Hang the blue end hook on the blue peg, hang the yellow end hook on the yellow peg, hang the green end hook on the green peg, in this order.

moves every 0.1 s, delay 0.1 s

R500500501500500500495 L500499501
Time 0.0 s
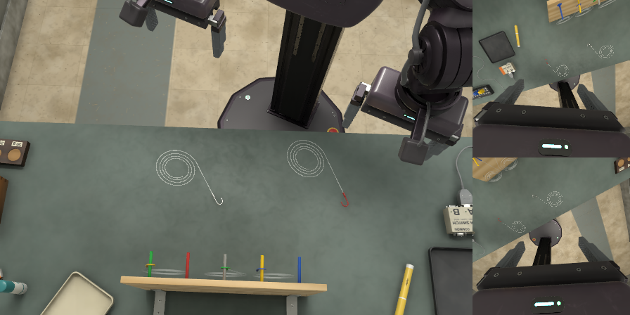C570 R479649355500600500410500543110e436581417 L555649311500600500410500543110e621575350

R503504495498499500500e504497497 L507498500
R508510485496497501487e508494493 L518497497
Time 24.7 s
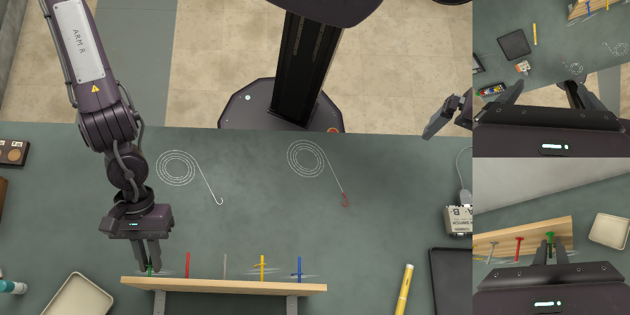C570 R459711270511570429402520504016e426635386 L582644305500600500410500543110e631575364

hold
hold
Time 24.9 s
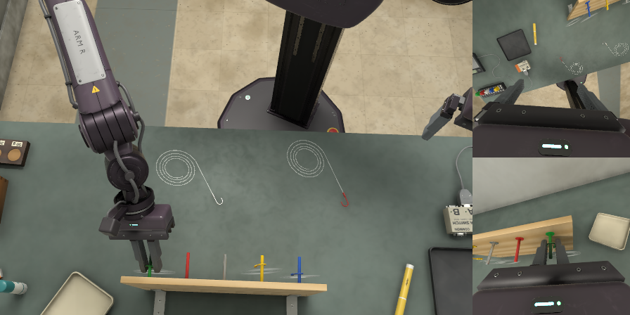C570 R459711270511570429402520504025e426635385 L582644305500600500410500543110e631575364

hold
hold
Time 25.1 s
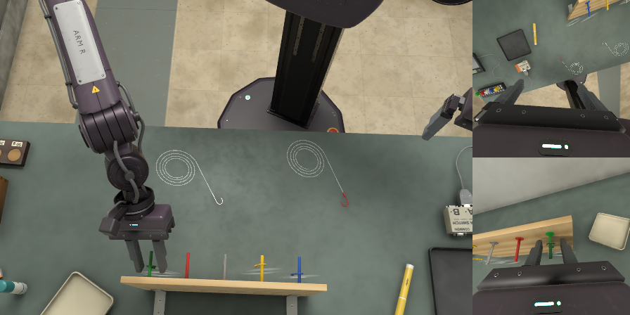C570 R459711270511570429402520504036e426635385 L582644305500600500410500543110e631575364

hold
hold
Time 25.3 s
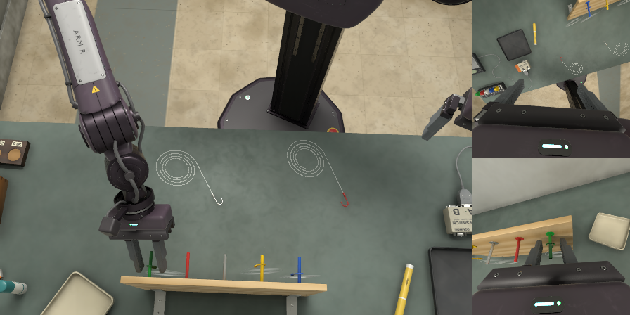C570 R459711270511570429402520504036e426635385 L582644305500600500410500543110e631575364

hold
hold
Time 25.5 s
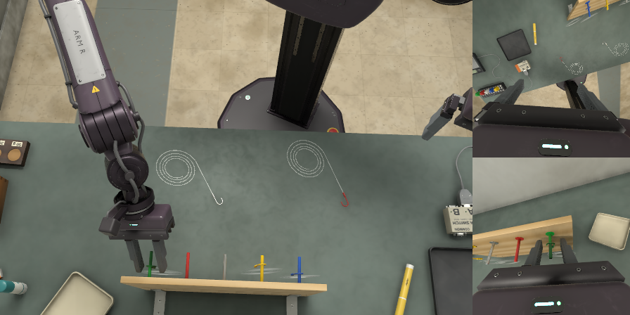C570 R459711270511570429402520504036e426635385 L582644305500600500410500543110e630575364

hold
hold
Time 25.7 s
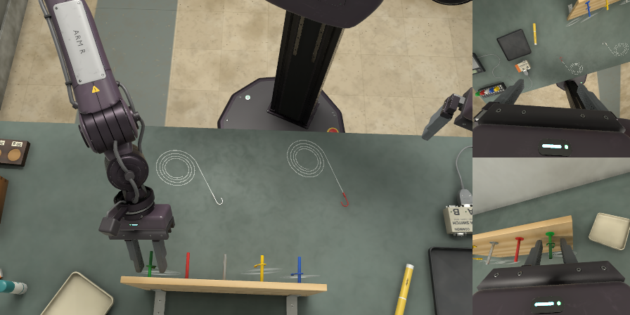C570 R459711270511570429402520504036e426635385 L582644305500600500410500543110e630575364

hold
hold
